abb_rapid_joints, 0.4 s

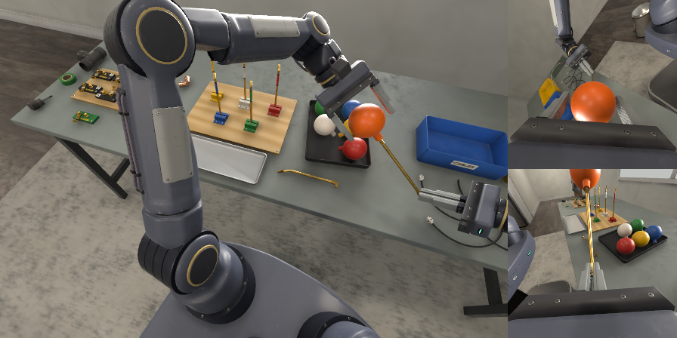R joints 19 31 -9 100 49 75 44, 457 -198 165, 11 90 -43, 99 -12 0, 3. L joints 0 31 16 85 30 66 37, 483 -5 290, -11 -81 -57, -61 51 -61, 86. Torso joints 465. Camera 34 33 690, 47 26 -85, 49 -87 0
T_ROB_R: MoveAbsJ [18.8,31.2,-9.0,99.7,48.9,74.6,44.0], vmax, fine, tool0;
T_ROB_R: g_MoveTo 3.2;
T_ROB_L: MoveAbsJ [0.4,31.1,16.2,85.0,29.7,66.1,36.8], vmax, fine, tool0;
T_ROB_L: g_MoveTo 85.7;
Set_torso [465.4];

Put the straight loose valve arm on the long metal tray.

T_ROB_R: MoveAbsJ [18.9,31.3,-9.0,99.7,49.0,74.7,43.9], vmax, fine, tool0;
T_ROB_R: g_MoveTo 0.0;
T_ROB_L: MoveAbsJ [-6.2,30.2,6.5,85.4,35.0,67.7,84.2], vmax, fine, tool0;
